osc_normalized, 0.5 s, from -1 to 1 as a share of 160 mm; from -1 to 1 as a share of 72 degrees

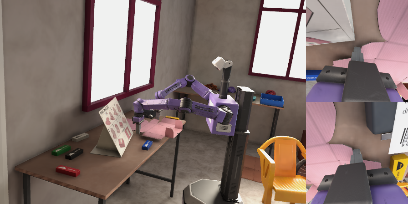R 542 -170 21, 2 6 -100, -33 -94 -6, 0. L 667 199 22, -2 -6 -100, -32 -95 6, 0. Base. Camera 489 2154 731, 4 -97 -23, -99 -7 9

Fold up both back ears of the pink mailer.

[0.061, 0.194, 0.204, 0.046, -0.018, 0.001, 1.00, -0.062, -0.194, 0.203, -0.043, 0.014, 0.001, 1.00, 0.000, 0.000, 0.000]
